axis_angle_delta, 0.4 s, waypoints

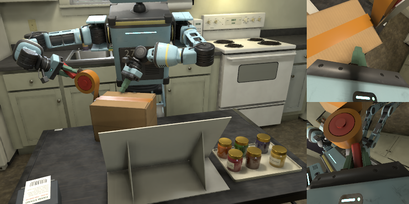R 348 -345 1056, -49 72 -49, -22 -64 -74, 22. L 357 -112 959, 34 -53 -78, -85 -53 -1, 0. Base. Camera 1488 -23 1362, -92 5 -39, 7 100 -3

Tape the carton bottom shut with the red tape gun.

right position: 0.9 2.3 0.4; rotation: -0.95 0.32 0.04 5.4; gripper: 0.0
left position: 0.0 -0.1 -0.8; rotation: 0.32 0.94 -0.13 0.9
base: 0.0 0.0 0.0
